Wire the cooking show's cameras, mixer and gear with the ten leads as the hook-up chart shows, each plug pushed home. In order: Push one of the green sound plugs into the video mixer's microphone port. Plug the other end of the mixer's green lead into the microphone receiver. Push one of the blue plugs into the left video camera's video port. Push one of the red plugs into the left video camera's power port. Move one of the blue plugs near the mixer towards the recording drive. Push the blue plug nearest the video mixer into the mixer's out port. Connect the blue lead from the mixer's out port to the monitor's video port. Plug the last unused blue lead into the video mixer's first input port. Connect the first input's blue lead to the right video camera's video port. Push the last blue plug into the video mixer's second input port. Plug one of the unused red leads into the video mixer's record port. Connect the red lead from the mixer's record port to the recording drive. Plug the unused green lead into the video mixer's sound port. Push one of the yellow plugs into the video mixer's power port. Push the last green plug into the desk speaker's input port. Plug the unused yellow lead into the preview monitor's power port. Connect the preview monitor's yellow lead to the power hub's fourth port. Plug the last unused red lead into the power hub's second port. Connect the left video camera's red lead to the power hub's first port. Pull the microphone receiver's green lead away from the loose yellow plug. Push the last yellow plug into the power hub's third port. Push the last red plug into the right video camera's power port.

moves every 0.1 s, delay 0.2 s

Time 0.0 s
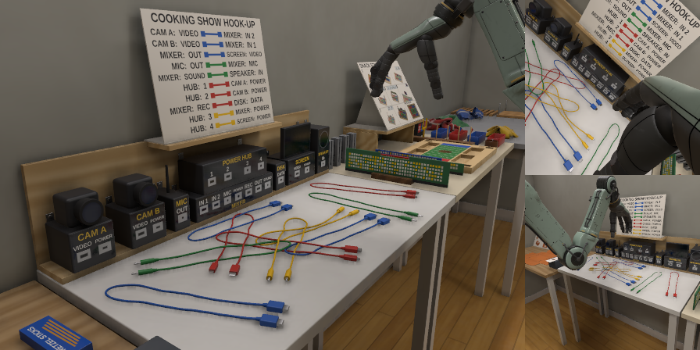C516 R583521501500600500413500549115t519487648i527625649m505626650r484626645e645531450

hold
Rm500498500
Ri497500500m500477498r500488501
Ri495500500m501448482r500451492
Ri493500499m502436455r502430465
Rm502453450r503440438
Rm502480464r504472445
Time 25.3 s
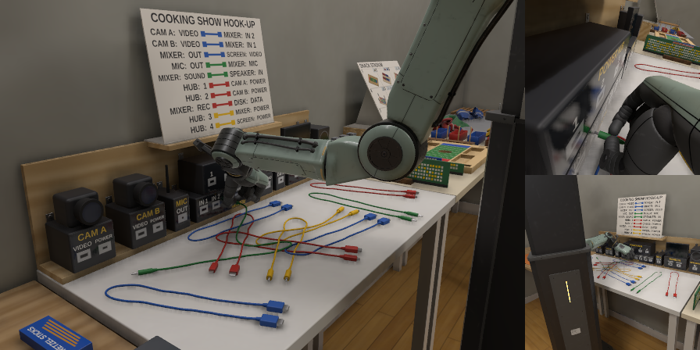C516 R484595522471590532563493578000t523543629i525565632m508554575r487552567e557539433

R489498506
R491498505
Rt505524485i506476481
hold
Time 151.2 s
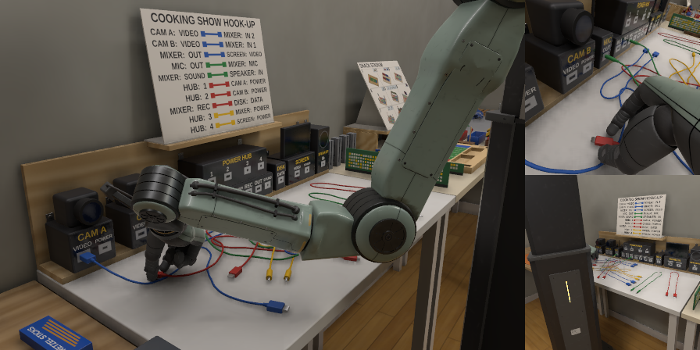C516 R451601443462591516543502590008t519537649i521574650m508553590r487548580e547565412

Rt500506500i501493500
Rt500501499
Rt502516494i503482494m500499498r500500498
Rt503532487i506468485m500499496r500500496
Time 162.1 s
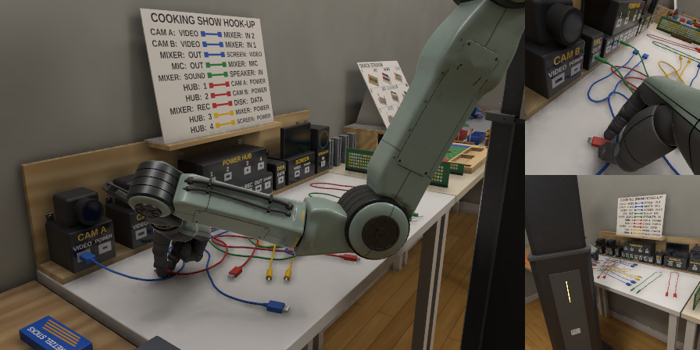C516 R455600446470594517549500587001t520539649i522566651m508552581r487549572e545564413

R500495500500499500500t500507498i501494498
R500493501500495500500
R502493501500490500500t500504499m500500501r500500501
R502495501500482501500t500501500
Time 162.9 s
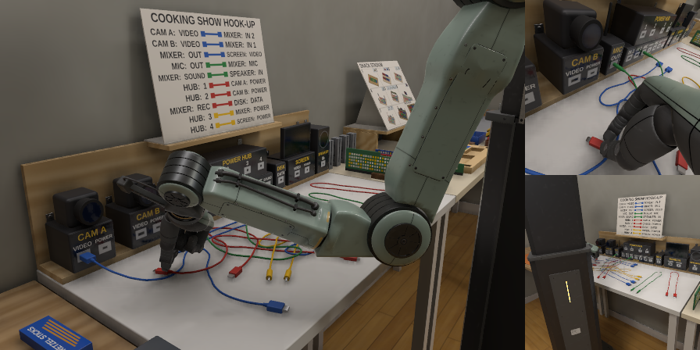C516 R456598446465594507520500598000t520544648i523561649m508552582r487550573e554568414

Rt500506500
Rt500505498i500496499r500500499
R500496499500502501500t501514495i502486495m500500497r500500497
R500490498499505503500t500505498i501494498m500500496r500500496
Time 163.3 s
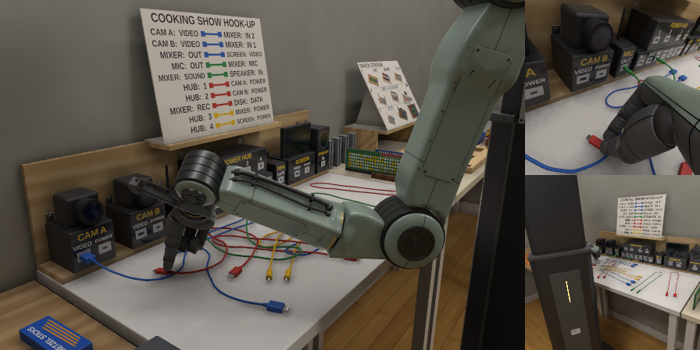C516 R456598446464593504510500600000t520547649i522564651m508552589r487549580e560570415

R500483497498509505500r500500496
R499478496498513507500t501504499i501497499m500500496r500500497
R498479496499512507500m500500496r500501497
R499485496499509505500t501503499
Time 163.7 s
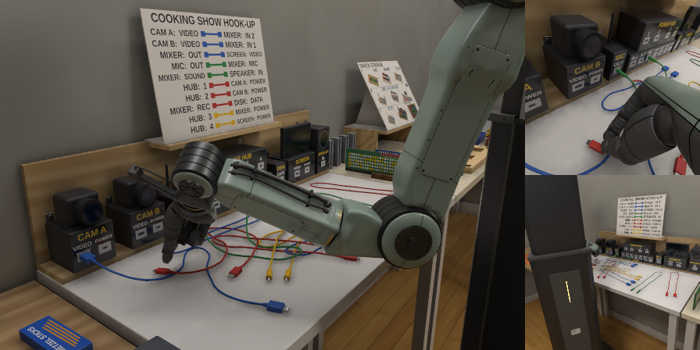C516 R456592445459591506520502598000t519548649i522563650m508552586r487549575e558569415

R500491498499505503500t500503499
hold
R500499500
hold
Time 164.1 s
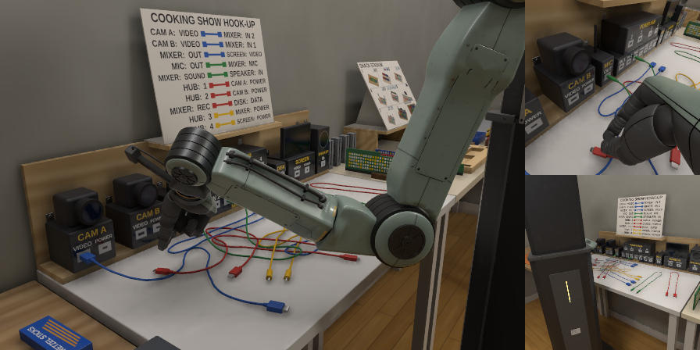C516 R455586444454588510531505595000t519548649i523563650m508552582r487550573e555568414

hold
Rt500500499i500502501
Rt499484503i498520504m500500502r500500501
Rt500470504i497545502m500500504r500499503
Rt501453501i498555497m500500506r500499505
Rt502459498m500500506r500499505
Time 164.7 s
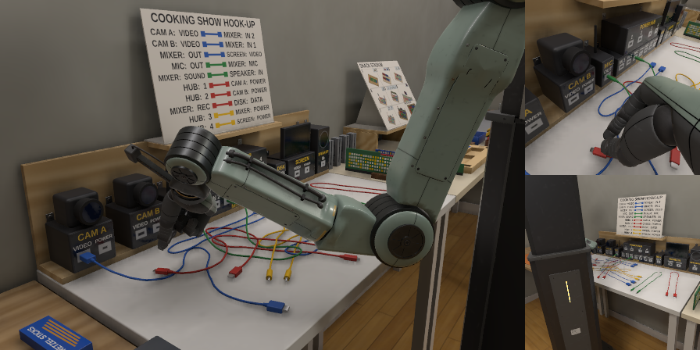C516 R455586444454588510531505595000t519545649i522568652m508552582r487550573e555568414

Rt501470496i500523495r500500504
Rt500483496r500500502
Ri499505498
hold
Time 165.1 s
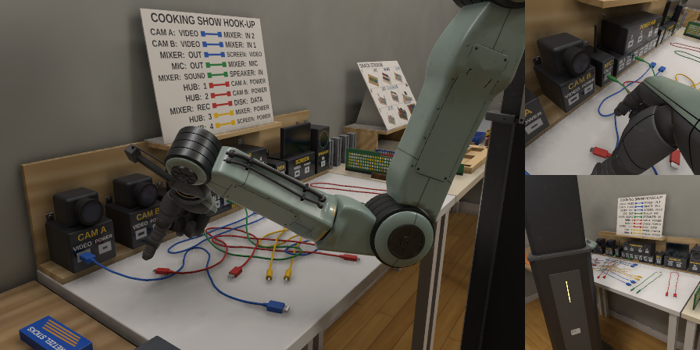C516 R455586444454588510531505595072t520495650i520620650m508552589r487548579e555568414

hold
hold
hold
hold
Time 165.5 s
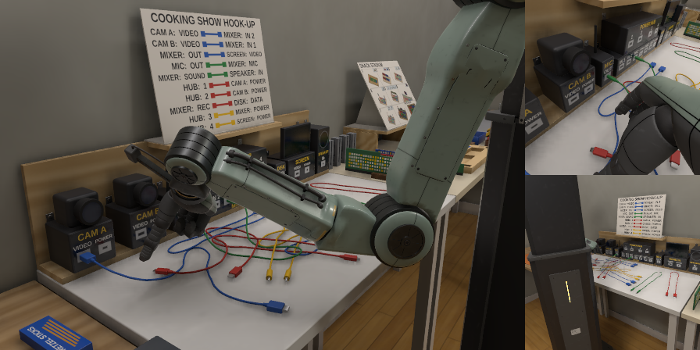C516 R455586444454588510531505595081t520487647i519621650m508552590r487549580e555568414

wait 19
R500501500500501500500t499505501i500501500
Rt499509501i500497500
R500502500500501499500t500512501i500493500
R500503500500502499500t500511500i500490500
R499503500t500511500i500490500
R499503501501501499500t500511500i500490500
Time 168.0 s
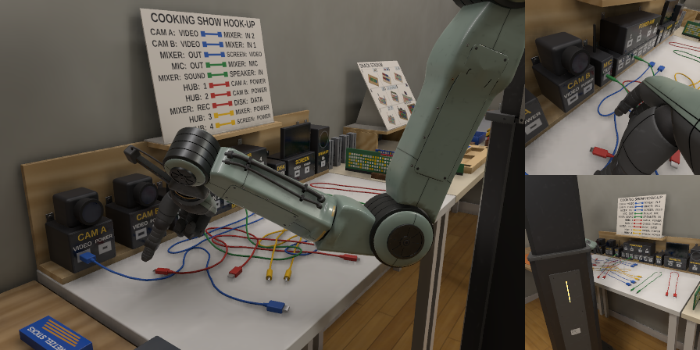C516 R455586444455589511532505595070t520496649i520617650m508552590r487549580e555568414

R500503501501502499500t500509498i500490497
R500502500t500510492i500490491
R500502500500502499500t501511484i501490486
R500503500t502510483i502491484
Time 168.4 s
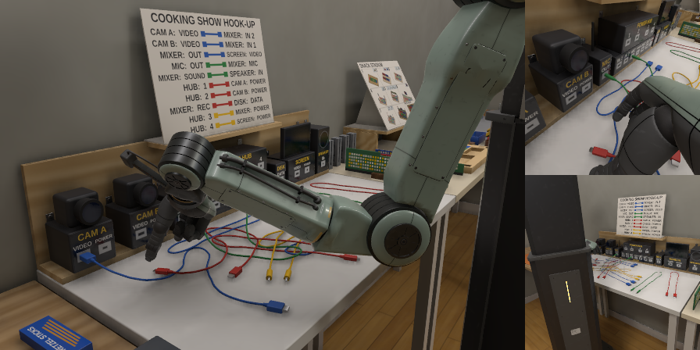C516 R455588445456589512535504594049t520509648i520603649m508552590r487549580e553568413

R500503500500502500500t502506488i502491489
R500502501500502500500t501506495i502491495
R500502501500501499500t500508498i501490499
R500503500500501499500t500510499i501493500
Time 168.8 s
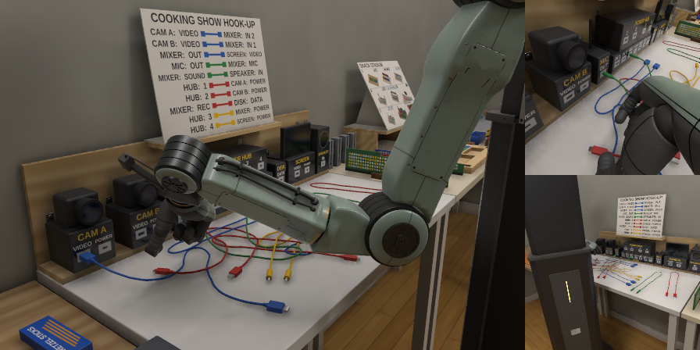C516 R455589445457589514537504593030t522522630i522589631m508552590r487549580e553567413

R500503500500502499500i500495500
R500503500500502499500t500505500i500496500
R500503500500502499500t500498500i500498499
R500503500t501505498i502490496m500500497r500500498
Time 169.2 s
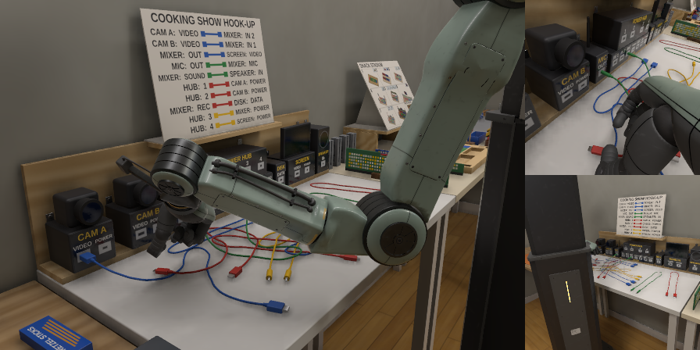C516 R455590445459590515540503592015t522532628i523580631m508552590r487549580e552567413

R499503500500501500500t500499500i500499500m499500500r500499500
R500503500500502499500t500503500m500500501r500500501
R500502500500502499500t500503499i500499500m500500501r500501500
R499503501t501511496i502490495m500500496r500500497
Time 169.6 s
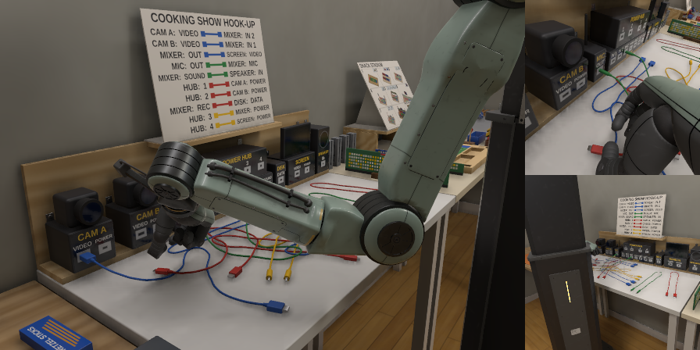C516 R455592445460590516542503591008t522535628i524572628m508552588r487548579e551567413

R499504501500501500500t500500501i500501501m500501500r500499500
R499505501m500500501r500499501
R498508500500501499500r500500502
R498511500m500500501
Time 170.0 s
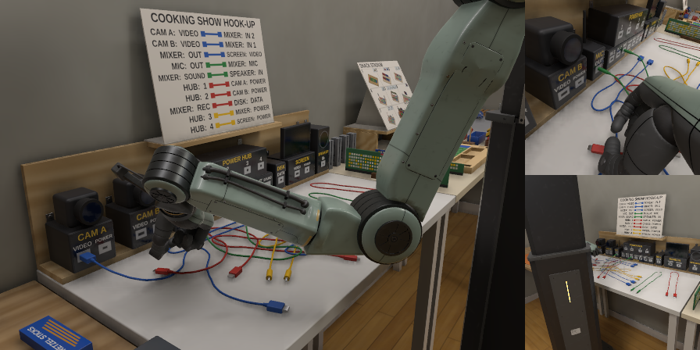C516 R455593445461590517544502590000t523541626i525569627m508552587r487548578e550566413

R497511501
R498511501
R498510501
R499511501
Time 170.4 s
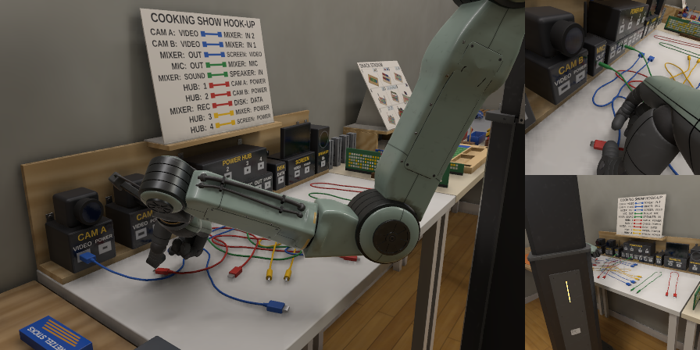C516 R454598446462591517545502589009t522536629i524576631m508552589r487548580e549566413

R499512500
R501512499
R503508499
R504504499
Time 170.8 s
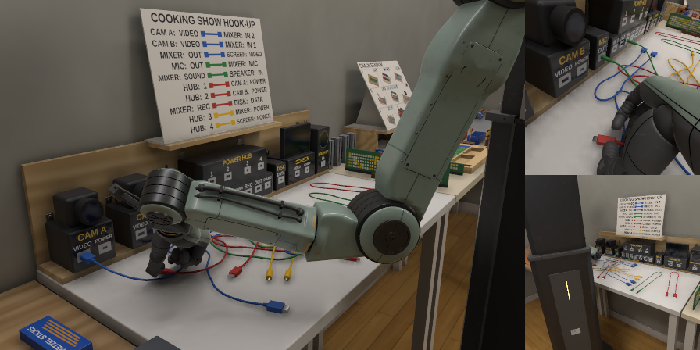C516 R453603446462591517545502589009t522536629i524576631m508553590r487548580e549566413

R504502499
R503502499
R502501499
hold
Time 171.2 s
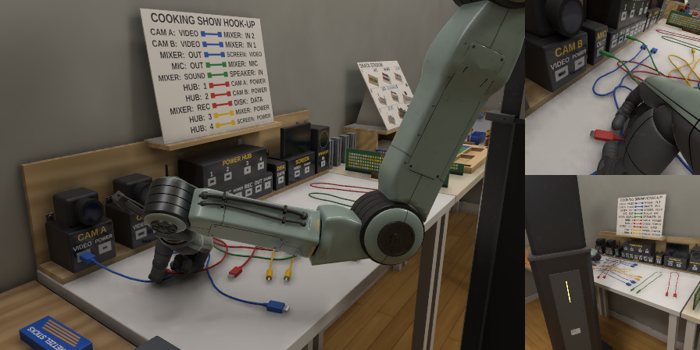C516 R454605445462591517545502589009t522536629i524576631m508553590r487548580e551567413

hold
hold
R501500501500499501500t500504500i500496500
R501500501499498501500t500505500i500495500
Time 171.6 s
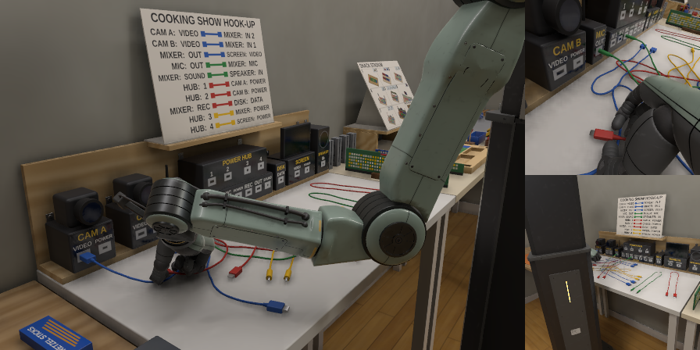C516 R455606445462591517545502589009t522536629i524576631m508553590r487548580e551567413

R501500500i501495500
R500500500500499500500i501494500
Ri501494500
Rt500498499i500499499
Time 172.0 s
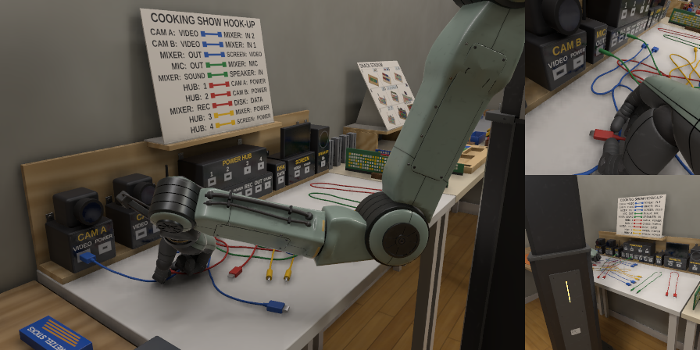C516 R455606445461591516543503590003t523540629i524571631m508553590r487548580e553567413

Rt501509496i502491495m500500498r500500498
Rt502519490i503483489m500499496r500500496
Rt503525486i504477485
Ri504477485m500500496r500500496
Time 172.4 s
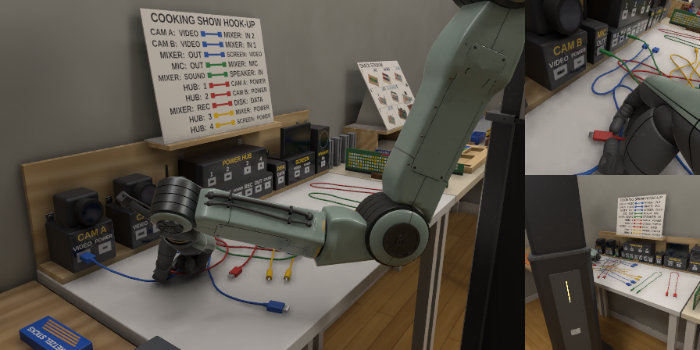C516 R455606445461591516543503590001t523541628i525568630m508553588r487548579e553567413

Rt502523487i503477485m500500497
Rt502517491i503484489m500500499r500500499
Rt501505497i501497496m500500503r500500503
Rt500496500i499507499m500500503r500500505
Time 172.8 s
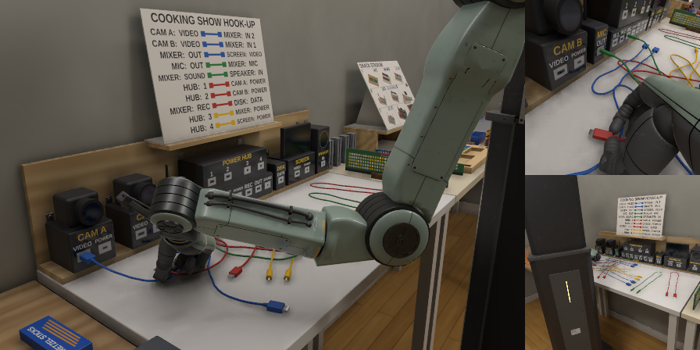C516 R455606445461591516543503590000t522542629i525568631m508552584r487548574e553567413

Rt500495500i499508499m500500503r500500505
Rt500494501i499508501m500500503
Rt500497501i500504501
Ri500501500m500501502
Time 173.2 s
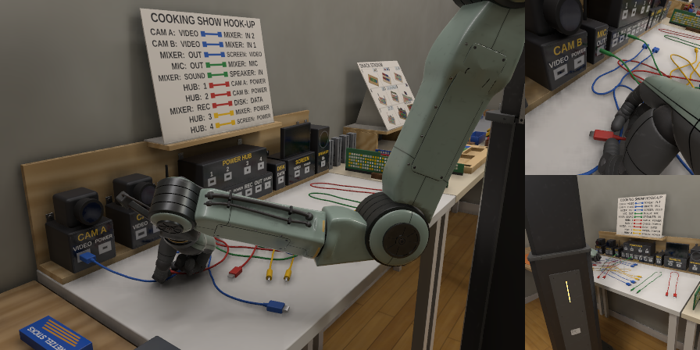C516 R455606445461591516543503590006t522538628i524574630m508552587r487548579e553567413

Ri500499500
R500500499499500499500
R500500499498500497500
R500499500497500495500t500501500
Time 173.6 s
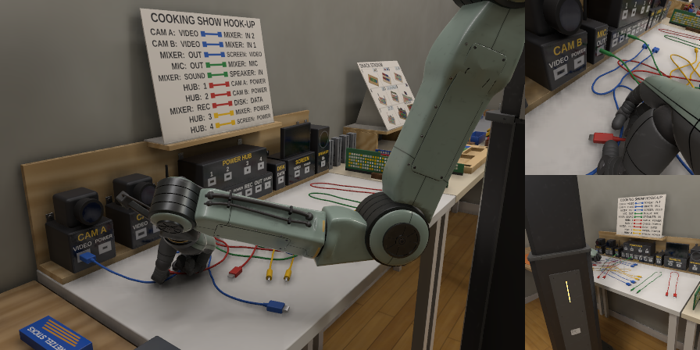C516 R455606445461591515543503590009t522537629i524576631m508553590r487548580e553567413

R500499501496500493500
R500500500496499494500
R500499500496499495500
R500499500
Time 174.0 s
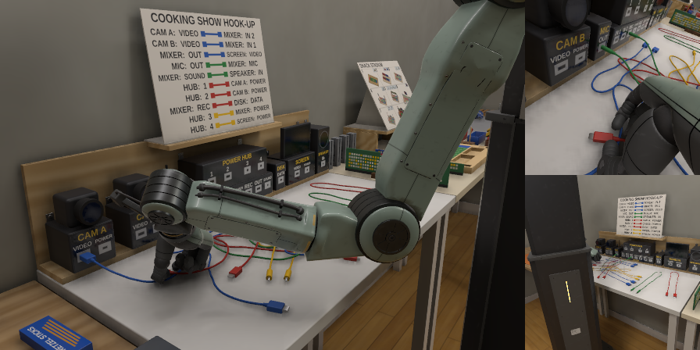C516 R455606445468594511543504590008t522537629i524576631m508553590r487548580e549566414

hold
hold
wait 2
R500500500501497500500
R501500500501493499500
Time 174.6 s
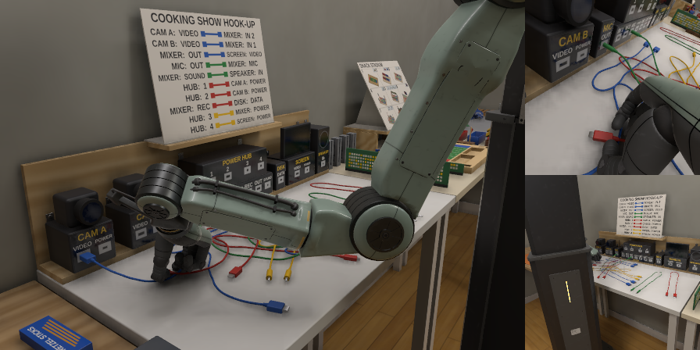C516 R456605445471595508542505590008t522537629i524576631m508553590r487548580e547565414

R501500499501492499500
R501501499501492500500
hold
hold
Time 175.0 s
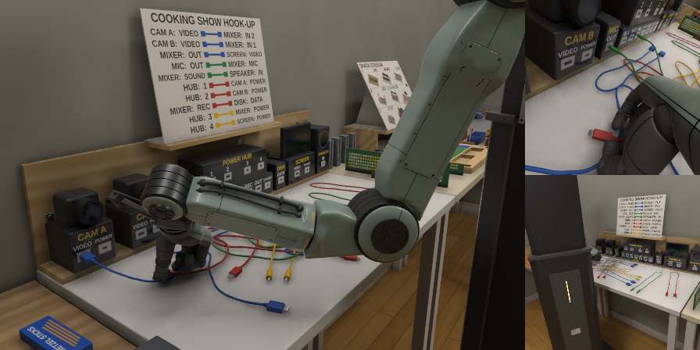C516 R456605445472596507535504594008t522537629i524576631m508553590r487548580e550566414

R500500500t500499500
hold
hold
Rt500501500i500498500
R501500500500499500500t500504500i501495500
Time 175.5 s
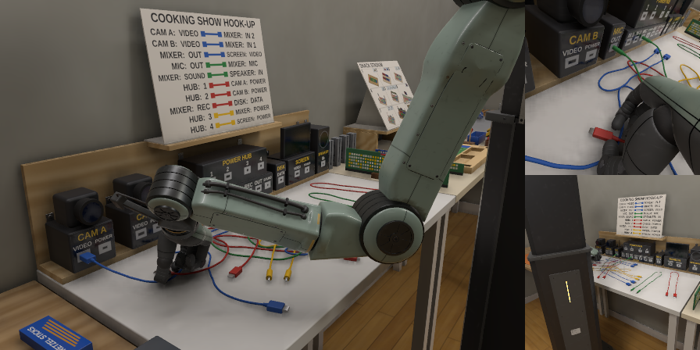C516 R456606444471596506531503595008t523537629i524576631m508553590r487548580e551567414

hold
Ri500495500
Rt499502500i500495500
Rt499502500i500495500
R500497500t500502498i501496498
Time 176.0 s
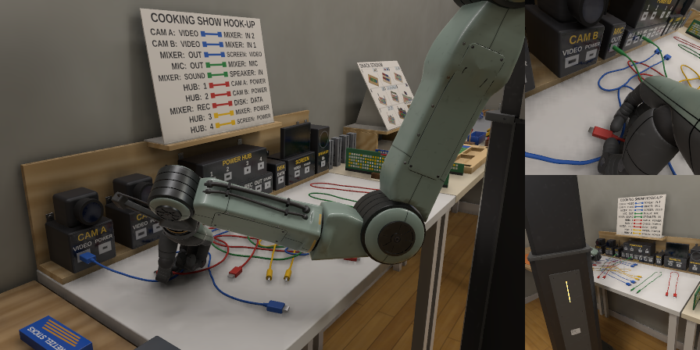C516 R456606444471596506530503595003t523540629i524571631m508553590r487548580e552567414

R500494500t501512494i502488493m500500497r500500497
R500492500t503520489i504481488m500499496r500500496
R500492500t503522488i505480487
R500495500i505479487m500500496r500500496
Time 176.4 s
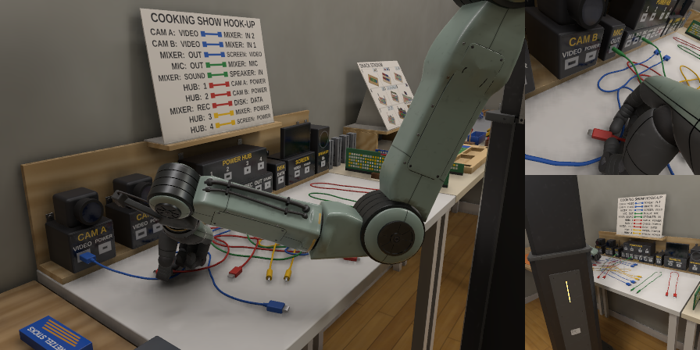C516 R456604444471596506530503595000t522541628i524568630m508553589r487548579e551567414

Rt503522487i505478485m500500496
Rt503523487m500500496r500500497
Rt503523486m500500496r500501497
R500499500t503524486i505477484m500500496r500501497
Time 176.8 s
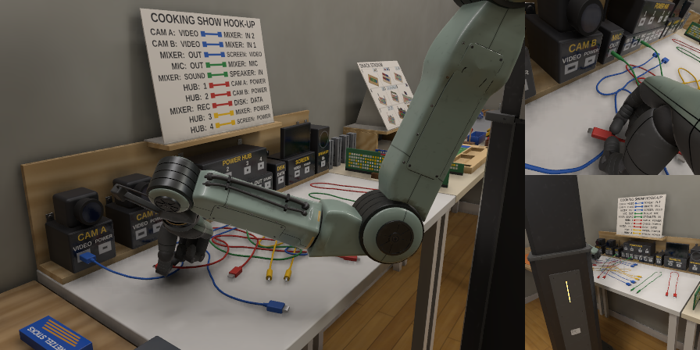C516 R456602444471596506530503595000t523542629i524567631m508552584r487548574e551567414

R500494500m500500496r500501497
R498489500500502500500r500501497
R493484498500505501500t503524485m500501498
R488483496500509502500
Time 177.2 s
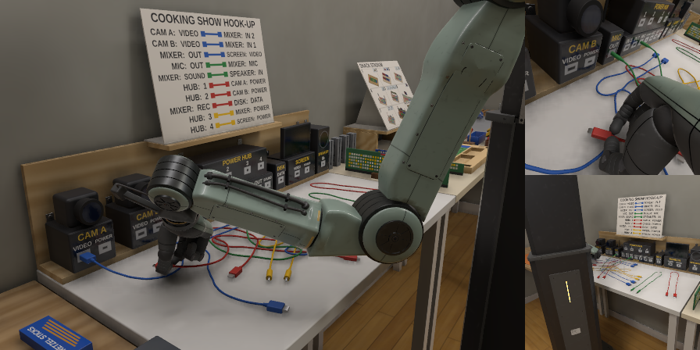C516 R456601444471596506530503595000t523542629i525568632m508552579r487549570e551567414

R482488494501514502500m500502498r500502499
R478494493501517502500
R476497492501518503500
R476499492501518503500
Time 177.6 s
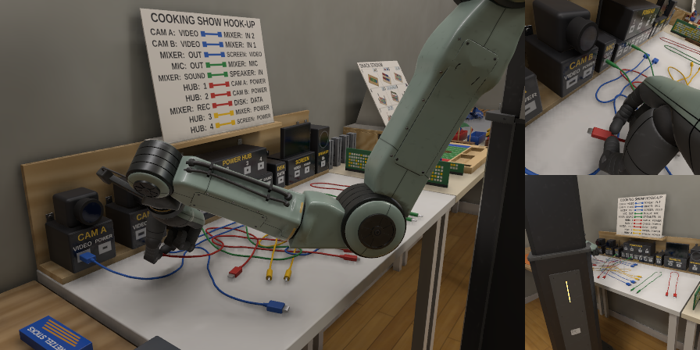C516 R451595443470595511543504590000t523542629i525568632m508554576r487550568e541563413

R477501496500515502500
R478503501500512502500
R481503506500507501500
R485503508
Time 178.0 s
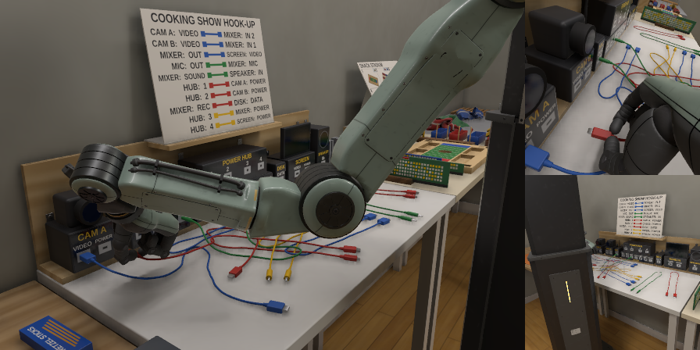C516 R440594441470593520565505576000t523542629i525568632m508554575r487552568e525553411

R490501507
R495500504500500501500
hold
hold
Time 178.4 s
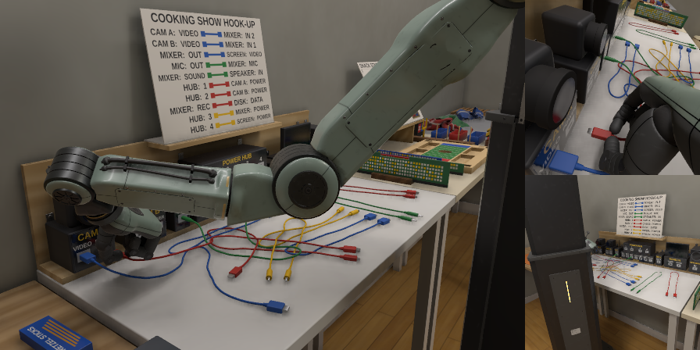C516 R434596444471593522570505571000t523543629i525568632m508554575r487552568e517546412

hold
R498500502499500500500
R495500503
R493499505498501500500
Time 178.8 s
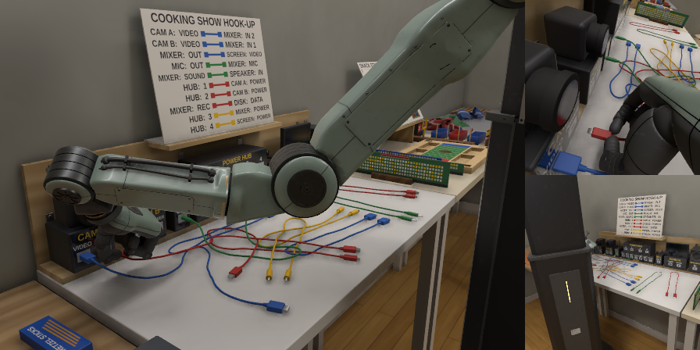C516 R433596444470593522570505571000t523543629i525568632m508554575r487552568e517546412

R493499506497502500500
R493499505
R495499503499501500500
R498500502
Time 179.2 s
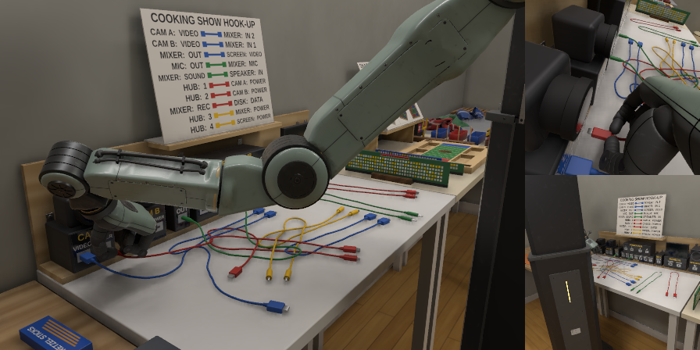C516 R430596447471594520572508569000t523543629i525568632m508554575r487552568e514543413

hold
hold
R499500500501499501500
R498500501502498502500
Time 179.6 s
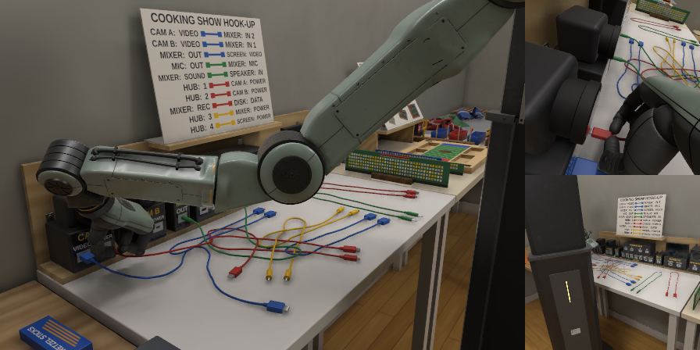C516 R429596447471594519572508569000t523543629i525568632m508554575r487552568e512542414

R497500502
R496499502
hold
hold
